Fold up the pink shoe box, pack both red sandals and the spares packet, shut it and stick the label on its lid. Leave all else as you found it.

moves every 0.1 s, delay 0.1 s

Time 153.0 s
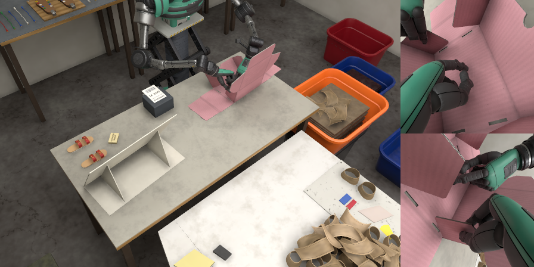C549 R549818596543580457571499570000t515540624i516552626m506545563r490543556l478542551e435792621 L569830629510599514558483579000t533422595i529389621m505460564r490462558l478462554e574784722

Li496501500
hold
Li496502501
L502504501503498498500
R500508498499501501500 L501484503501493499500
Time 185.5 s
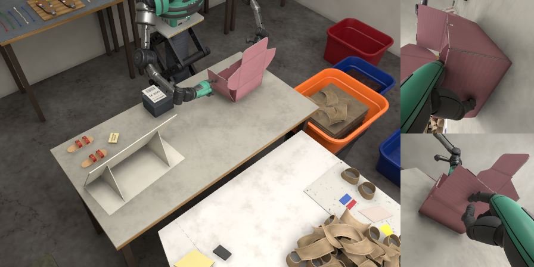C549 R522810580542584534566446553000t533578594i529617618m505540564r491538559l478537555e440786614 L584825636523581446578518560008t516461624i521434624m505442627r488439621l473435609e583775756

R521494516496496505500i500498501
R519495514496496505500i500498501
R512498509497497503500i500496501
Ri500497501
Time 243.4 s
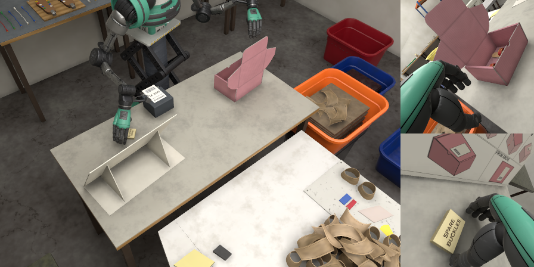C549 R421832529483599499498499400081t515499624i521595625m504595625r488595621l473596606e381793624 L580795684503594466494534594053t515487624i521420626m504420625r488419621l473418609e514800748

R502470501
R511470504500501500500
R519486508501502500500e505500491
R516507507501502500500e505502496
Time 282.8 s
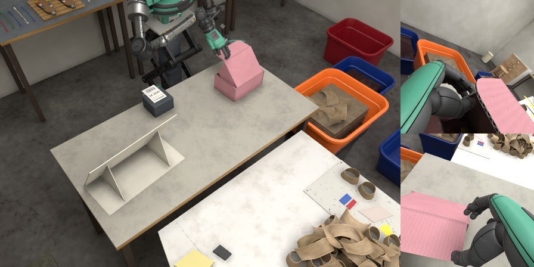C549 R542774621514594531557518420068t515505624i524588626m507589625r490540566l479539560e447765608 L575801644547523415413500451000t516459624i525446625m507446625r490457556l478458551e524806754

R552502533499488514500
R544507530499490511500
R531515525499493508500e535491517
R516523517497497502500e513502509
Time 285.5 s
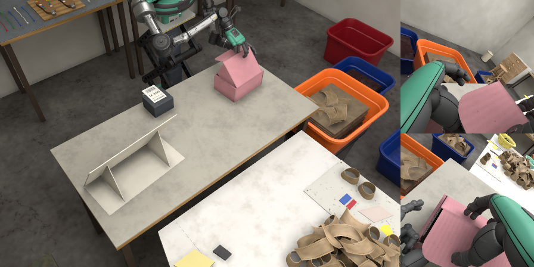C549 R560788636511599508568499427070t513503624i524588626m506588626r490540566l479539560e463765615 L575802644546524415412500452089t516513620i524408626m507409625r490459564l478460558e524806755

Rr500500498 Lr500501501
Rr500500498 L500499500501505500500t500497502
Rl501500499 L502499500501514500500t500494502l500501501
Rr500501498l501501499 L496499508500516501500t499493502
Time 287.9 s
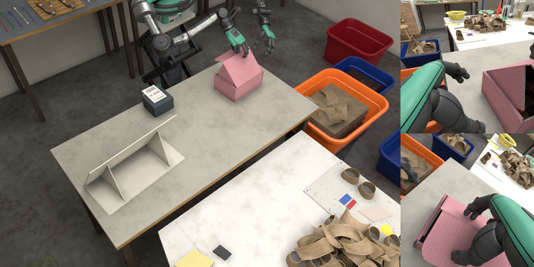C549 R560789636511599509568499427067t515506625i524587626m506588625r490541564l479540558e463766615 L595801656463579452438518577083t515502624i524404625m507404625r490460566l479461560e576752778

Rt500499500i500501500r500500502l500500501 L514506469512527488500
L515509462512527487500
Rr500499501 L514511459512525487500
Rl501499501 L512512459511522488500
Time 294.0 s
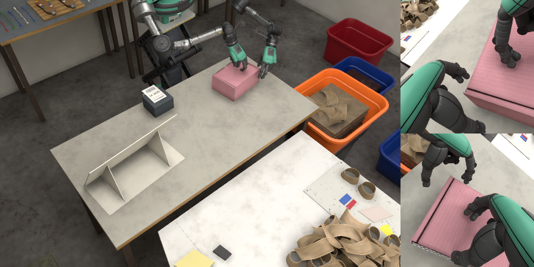C549 R559806634492596527569525432066t515505624i524588625m506585625r490540566l479539560e463768617 L591815630474597500499500600083t515502624i524405625m507404625r490460566l479461560e564777726

Rm501511502 Le480514485
Le479512484
Rm501512502 L501500499500500499500e479509483
Le478507482
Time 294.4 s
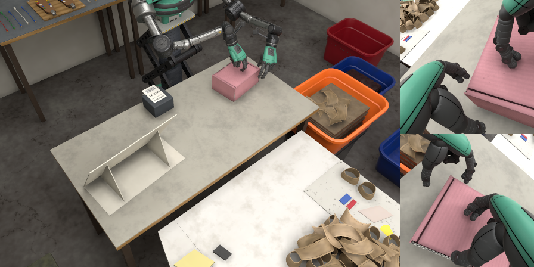C549 R559806634492596527569525432067t515505624i524588625m506585625r490540566l479539560e463768617 L591815630474597500499500600083t515502624i524405625m507404625r490460566l479461560e556782720

Rm501513501 L501500500e481505483
Le489503490
Rm501514501 L501500499500500500500
R501504500501500501500
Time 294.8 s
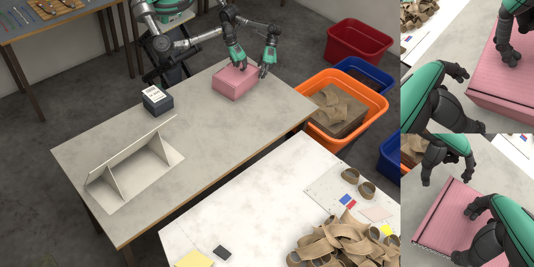C549 R559806634493596527569525432067t515505624i524588625m506586625r490540566l479539560e463768617 L591816630474597500499500600083t515502624i524405625m507404625r490460566l479461560e551784715

Rm500515500
hold
R498494499500500499500t500506500i500494500m500497501 L505493504500497500500
R495475498498499497500t500511500i500489500m500489500 L514481512500493500500e512500515
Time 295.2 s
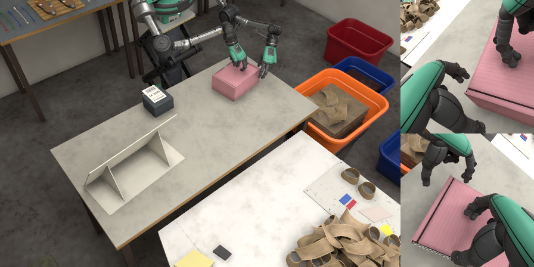C549 R559806634492596527569525432068t515505624i524588625m506588625r490540566l479539560e463768616 L591815630474597499499500600083t515502624i524405625m507404625r490460566l479461560e551784716

R490468497494499494500t500512500i500488500m500489500 L522471521500492500500e521496525
R485479498491498490500t500511500i500488500m500490499 L525466530e523493524
R478497496487498486500t500509500i500495500m500494500 L521469538497500498500e515500525
R473507494485498483500t500502500i500495500 L512476545494503496500
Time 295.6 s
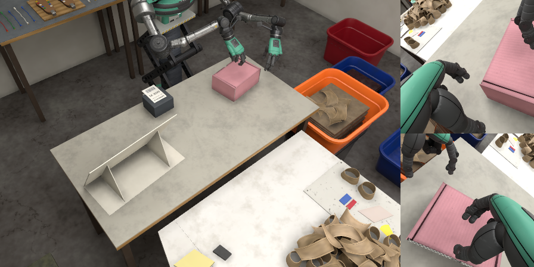C549 R555797632503598517572510431042t515518624i524574625m506578625r490540566l479539560e454768612 L600803640475597497490501600083t515502624i524405625m507404625r490460566l479461560e559783725

R471511493483498482500t500502500i500497500m500495500 L502484551491504494500
R470513494483497481500i500498500m500498500 L494490557489505492500
R471513495483497481500t501510498i500495499m500495498r500500498l500501498 L490494561488505491500
R471513494483497482500t500501500i500499500m500499500r499500500l500501500 L488495562488506491500
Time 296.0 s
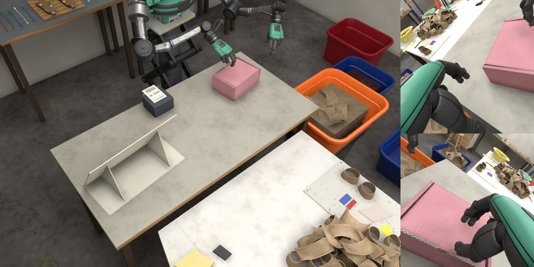C549 R544801628529596495572475436035t515521624i524570625m506572625r490540566l479539560e432772610 L601797661485598484497515599083t515502624i524405625m507404625r490460566l479461560e554793745

R473513493484497482500t500508498i500495499m500495499r500500499l500500499 L489496562488506492500e470519544
R475513492485497483500t499497501i500502501m500500501r500500501l500500501 L489496561488506492500e467516539
R478513492485498484500i500502500 L492497548491504493500
R481512492486498485500e473500508 L496499525
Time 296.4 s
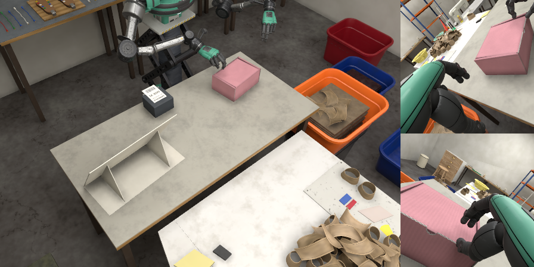C549 R534806625552582476564444447027t515526624i524568625m506569625r490540566l479539559e413773614 L597795685496595468507532594083t515502624i524405625m507404625r490460566l479461560e542799761

R482514488485498484500i500501500e476499508 L499501507499501500500
R480517480482498480500e481499507
R480519476480497478500e489503507
R485518474480496478500e500508505 L500500499
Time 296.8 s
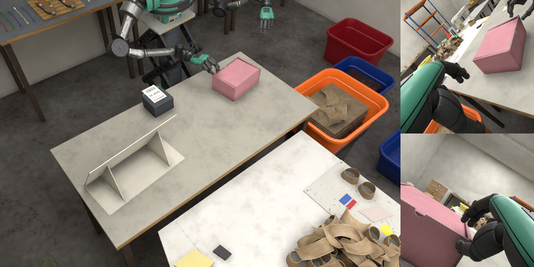C549 R527810620568563463551423462031t515524625i524570625m506570625r490540566l479539560e406772616 L597795689497594466508534594083t515502624i524405625m507404625r490460566l479461560e541799762

R492515474483497481500
R497509484490498489500
R500503494496499496500
hold
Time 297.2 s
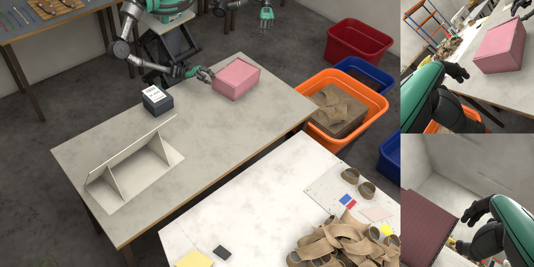C549 R523815610582535455530406483031t515523625i524570625m506570625r490540566l479539560e408775618 L597795689497594466508534594083t515502624i524405625m507404625r490460566l479461560e541800762

hold
hold
hold
B498498497
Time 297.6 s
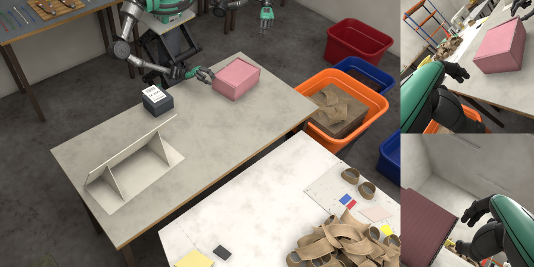C549 R524815610582534455530406484031t515523625i524570625m506570625r490540566l479539560e408776618 L597795689497594466508534594083t515502624i524405625m507404625r490460566l479461560e541800762

B493493489
B485486478
B478479468
B472473460
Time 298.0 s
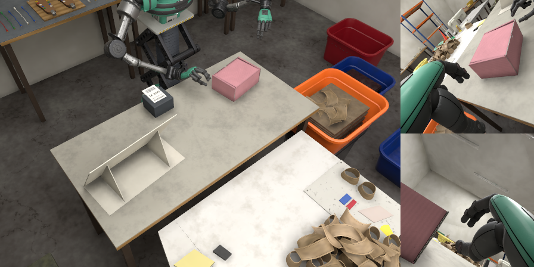C549 R515815608580535451530406482031t515523625i524570625m506570625r490540566l479539560e401776620 L591795683495594466512534593083t515502624i524405625m507404625r490460566l479461560e539800760

B467469453
B464467448
B463467446
B463467447
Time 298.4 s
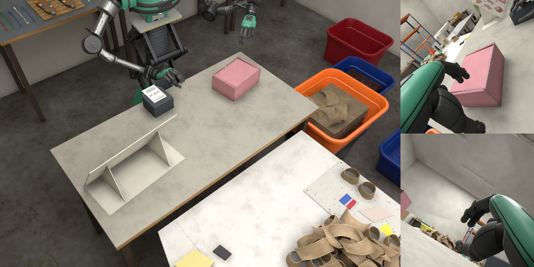C549 R474815603572534439526406478031t515523625i524570625m506570625r490540566l479539560e363776634 L562795666490594468527534590083t515502624i524405625m507404625r490460566l479461560e522800749

B465469450
B470472456
B476477464
B482483473
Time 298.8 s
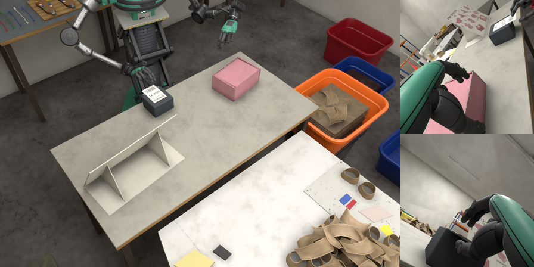C549 R441815605564534431523406475031t515523625i524570625m506570625r490540566l479539560e335775649 L536794655486594469538534586083t515502624i524405625m507404625r490460566l479461560e508800743

B489490484
hold
hold
hold
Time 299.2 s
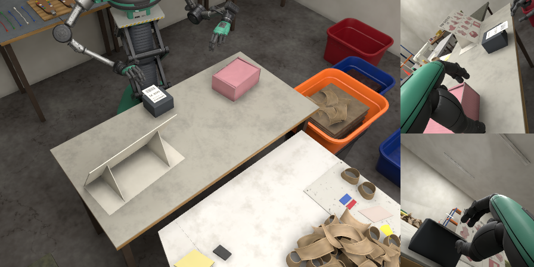C549 R435815606561534429522406474031t515523625i524570625m506570625r490540566l479539560e329775653 L531794654485594469541534585083t515502624i524405625m507404625r490460566l479461560e505800742

hold
hold
hold
hold
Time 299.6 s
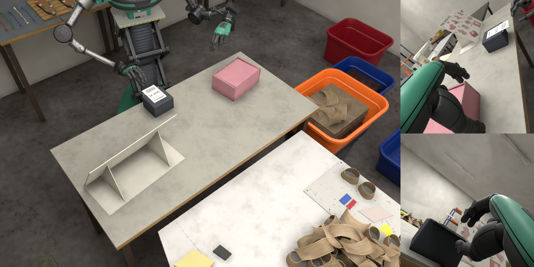C549 R435815605561534429522406474031t515523625i524570625m506570625r490540566l479539560e330776653 L531794653485594469541534585083t515502624i524405625m507404625r490460566l479461560e505800742

hold
R510502491500501500500t500502500i500498500m500499500
R518504483t501505499m500498499
R520504480500501500500t500501500i500499500m500499500
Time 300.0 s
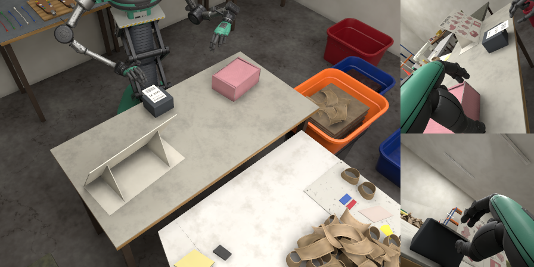C549 R439816602561534428522406474029t515525624i524568625m506569625r490540566l479539560e333778652 L531795653485594469541534585083t515502624i524405625m507404625r490460566l479461560e505800742

R516502482
R513500484t500499500
R511500486
R507499492
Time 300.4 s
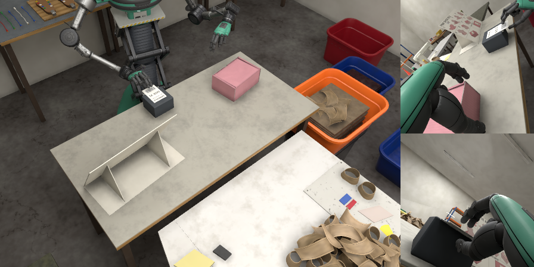C549 R445816595561534428522406474028t515525624i524568625m506569625r490540566l479539560e339780650 L531795653485594469541534585083t515502624i524405625m507404625r490460566l479461560e505800742

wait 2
R500500500
hold
R500500500t500502500i500497500m500497500
Rt500504500i500495500m500495500
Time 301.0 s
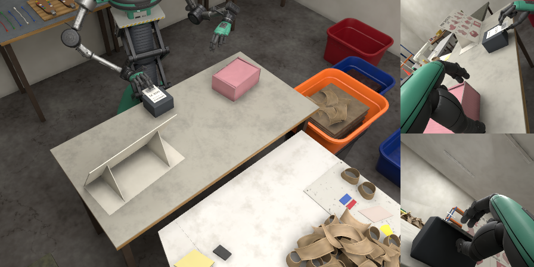C549 R446817594560534428522406474028t515526624i524568625m506569625r490540566l479539560e340780650 L531795653485594469541534585083t515502624i524405625m507404625r490460566l479461560e505800742

Ri500495500m500495500
Rt500504500i500495500m500495500
Rt500503500i500495500m500495500
Rt500503500i500495500m500495500
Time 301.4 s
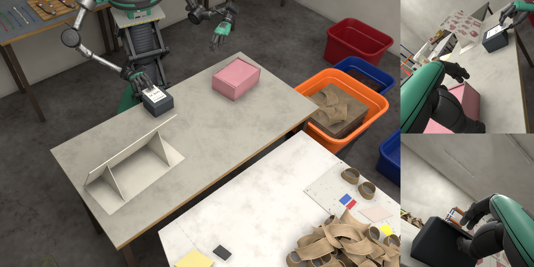C549 R445816594561534428522406474018t515530624i524562626m506563625r490540566l479539560e340780650 L531795653485594469541534585083t515502624i524405625m507404625r490460566l479461560e505800742

Rt500503500i500494500m500495500
Rt500504500i500494500m500495500
Rt500504500i500494500m500495500
Rt500504501i500494500m500494500
